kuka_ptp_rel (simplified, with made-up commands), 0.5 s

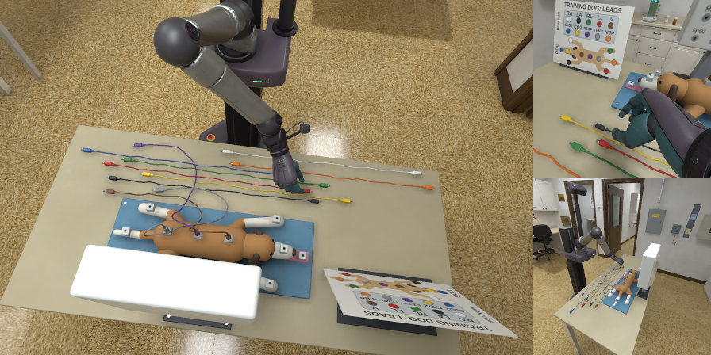R joints 14 61 45 124 12 -40 -9, 454 272 102, 0 53 -85, 100 6 4, 13, tips 15 27 125, 15 66 125, 6 44 74, -10 40 66, -22 39 59. Torso joints 756. Base. Camera 920 159 1079, -44 0 -90, -12 99 5

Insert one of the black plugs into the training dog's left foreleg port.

PTP_REL {A1 -1.68, A2 10.06, A3 -1.24, A4 -5.56, A5 -4.92, A6 -2.68, A7 1.03}
GRIP(11.8)
